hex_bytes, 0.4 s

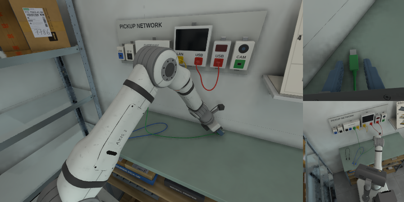R 349 525 567, 64 75 14, 21 0 -98, 34. Base. Camera 549, -2 49 87, 100 4 0

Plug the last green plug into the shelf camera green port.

8057FE854800800800FFF800800800
